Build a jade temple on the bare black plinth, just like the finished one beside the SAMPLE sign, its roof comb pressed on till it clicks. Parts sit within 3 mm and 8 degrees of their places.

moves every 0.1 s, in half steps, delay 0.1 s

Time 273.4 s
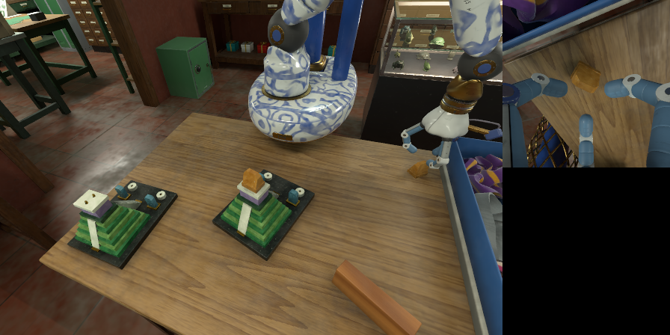C543 R610613373499600500405499469048t500468633i528515632m472516632e567486397

R503522499501500498500
R505544498
R504558497
R500560500
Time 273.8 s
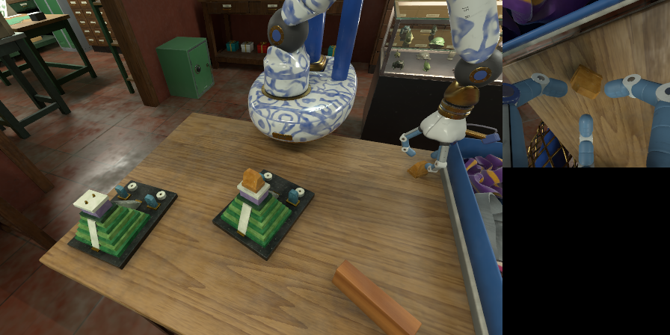C543 R611617373500600500405500469048t500468633i528515632m472516632e569488395

R499546502
R500528500t500502499i498499500m502499500
R500512500t500504499i496498500m504498500
R500504500
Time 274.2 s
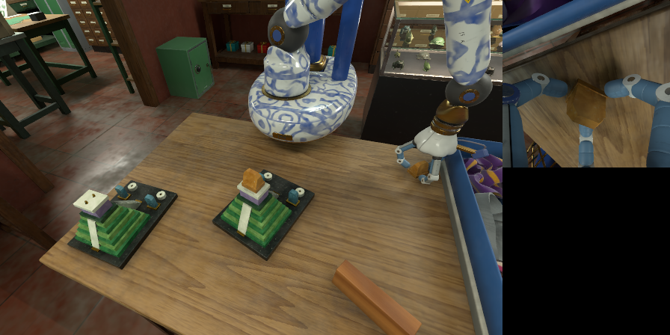C543 R611627372500600501405500469047t500468633i527515632m473516632e574495393

Ri496498500m504498500
Rt500505500i496498500m504498500
Rt500506500i496498500m500500501
Ri500500501m499501500
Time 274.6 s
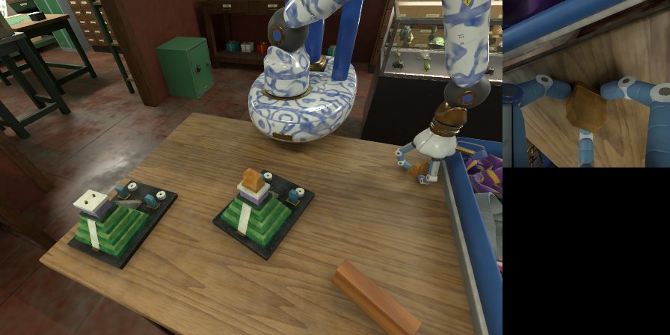C543 R611628373500600500405500469038t500473632i523513632m477513633e574495393

Rt500501499i496498498m505497498
Rt500502498i493496496m509495495
Rt500502498i492496495m510494495
R500496500t500503498m509496495
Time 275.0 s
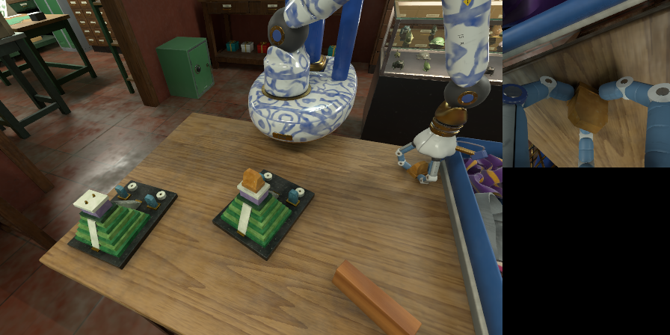C543 R611628372500600500405500469035t500475632i522512632m477513633e574495393

R500478500i492498496
R496458500
R478430496
R457412492500504500500i491498496e433436514
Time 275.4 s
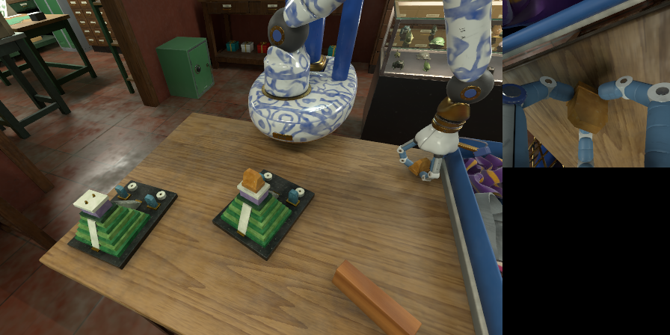C543 R611623372500600500405501469034t500476631i522511632m477512632e572492394

R429410486500508500500t500504499i490497495m511496495e417430515
R403418480500510500500t500504498i489497494m512495494e412434522
R389430477502510501500t500505498i488497494
R381440476502512501500m513495493
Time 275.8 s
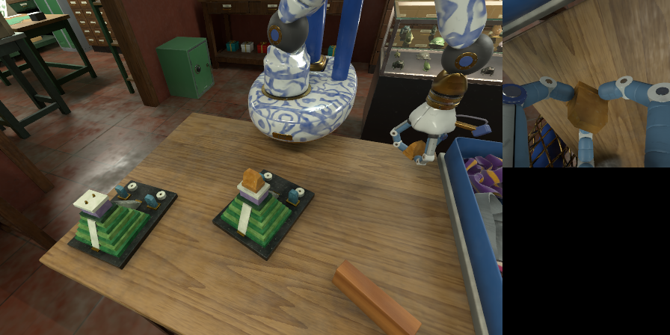C543 R597606370501600499404501473034t500476631i522511632m477512633e556478398

R378450477502512501500
R374456477501512503500t500504498
R372462476501512503500
R371466473501512503500
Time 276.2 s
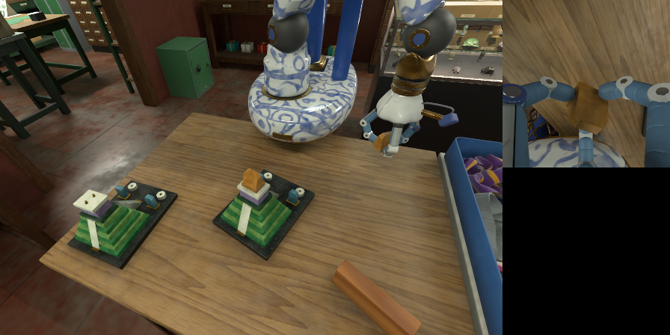C543 R572595365502600500402502481034t500476631i522512632m477512633e539469404

R370470475501512503500
R370472475501514503500
R368476474501514503500
R368478474500514500500
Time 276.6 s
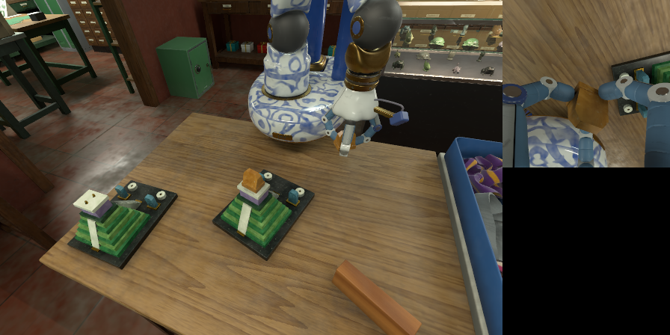C543 R545588360501600500401501489034t500476631i522512632m477512633e528465411

R370480475500512500500i487497493m513496492
R368482474501512503500
R366484473501514503500
R368488474501514503500t500503499
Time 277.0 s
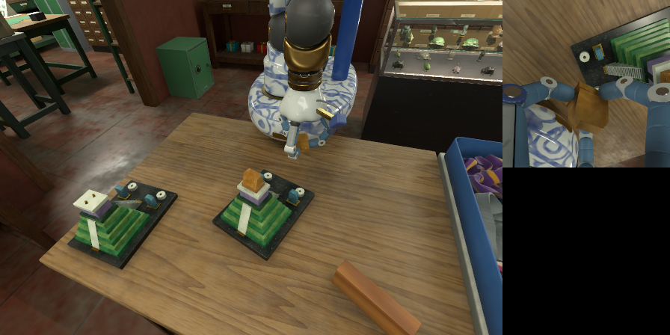C543 R518584354502600500400502499034t500477631i522512632m477513633e521464412

R366488473499512502500m514496493
R366490473499512502500i487498493
R368492474499514502500
R368494474499514502500
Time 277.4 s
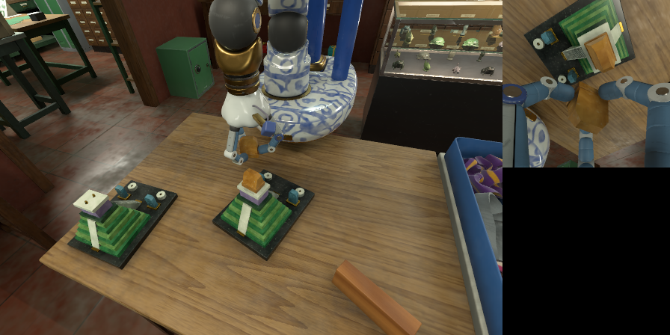C543 R490582349502600500400502508034t500476631i522512632m477513632e513467406

R366496473499512502500
R364498474500512504500m514496492
R368500474499512502500i486498493
R370502475499514502500
